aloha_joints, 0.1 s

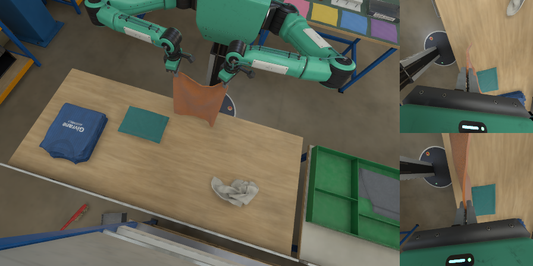R joints 92 50 -83 130 97 -91 -12, 426 -169 1288, -1 8 -100, 100 4 -1, 3. L joints 107 32 -95 124 103 -85 155, 426 78 1313, 1 0 -100, 90 -43 1, 3. Torso joints 891. Base. Camera 1034 64 2123, -38 -4 -93, -28 96 8
[1.862, 0.567, -1.664, 2.171, 1.801, -1.485, 2.711, 0.03, 1.598, 0.876, -1.454, 2.272, 1.694, -1.589, -0.206, 0.03, 0.891, 0.000, 0.000, 0.000]

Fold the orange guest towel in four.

[1.862, 0.559, -1.674, 2.175, 1.797, -1.475, 2.825, 0.05, 1.633, 0.861, -1.455, 2.274, 1.713, -1.646, -0.160, 0.00, 0.891, 0.000, 0.000, 0.000]
